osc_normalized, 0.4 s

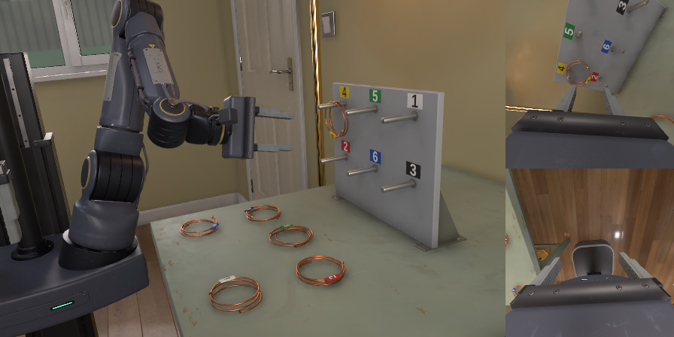R 445 7 955, 0 0 -100, 0 -100 0, 110. L 276 518 978, 5 97 -22, 23 -22 -95, 50. Camera 973 171 1139, -89 35 -28, 39 92 -9

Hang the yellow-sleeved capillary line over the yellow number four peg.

done
